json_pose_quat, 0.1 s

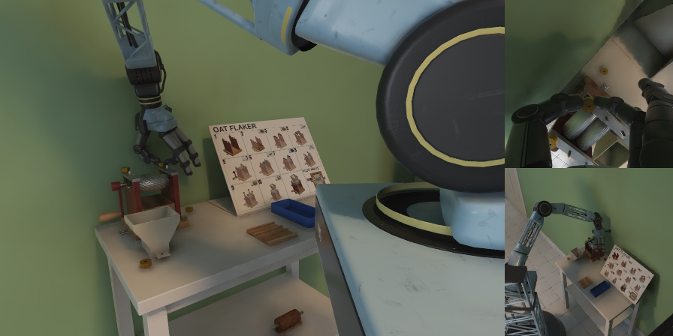R 572 -635 964, -2 -20 -98, -98 18 -1, 14, tips 0 -20 156, 30 94 176, 0 17 160, -30 95 176. Base. Camera 216 295 1155, 9 -97 -22, -100 -9 -4
{"arm": {"position": [0.572, -0.635, 0.964], "rotation": [0.073, 0.637, -0.764, 0.070], "gripper": 0.014, "thumb": [0.000, -0.020, 0.156], "index": [0.030, 0.094, 0.176], "middle": [0.000, 0.017, 0.160], "ring": [-0.030, 0.095, 0.176]}, "base": [0.000, 0.000, 0.000]}

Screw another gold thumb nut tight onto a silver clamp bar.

{"arm": {"position": [0.573, -0.632, 0.963], "rotation": [0.073, 0.650, -0.753, 0.067], "gripper": 0.002, "thumb": [0.000, -0.021, 0.156], "index": [0.030, 0.095, 0.176], "middle": [0.000, 0.016, 0.160]}}
